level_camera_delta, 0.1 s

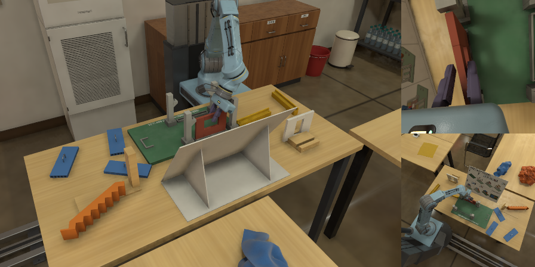R 56 700 1048, -43 86 -26, -50 0 86, 21. Base. Camera 809, 1 60 80, 100 -2 0

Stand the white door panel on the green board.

R506488505500500500500 B500500500
